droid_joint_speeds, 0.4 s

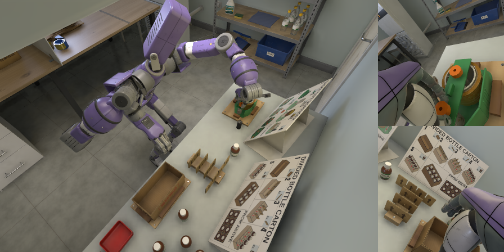R joints 150 83 -68 127 94 -98 44, 410 -305 238, 0 0 -100, 100 0 0, 96, tips 15 -12 123, 21 106 124, 4 106 125, -13 107 122. L joints 153 18 -127 70 119 -111 172, 549 196 92, 0 0 -100, 69 -73 0, 19, tips 14 -29 124, 24 -62 125, 6 -64 125, -10 -43 56. Torso joints 261. Base. Camera 794 -569 935, -38 46 -81, 80 60 -3

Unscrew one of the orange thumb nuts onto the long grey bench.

[0.00, 0.00, 0.00, 0.00, 0.00, 0.00, 0.00, 0.00, 0.000, 0.000, 0.000, 0.000, 0.000, 0.000, 0.000, 0.000, 0.000, 0.000, 0.000, 0.000, 0.15, 0.11, 0.08, 0.44, -0.38, 0.13, -0.51, 0.75, -0.002, 0.026, 0.006, 0.002, -0.018, 0.003, 0.000, -0.017, 0.003, 0.000, 0.000, 0.000, 0.000, 0.000, 0.000, 0.000]
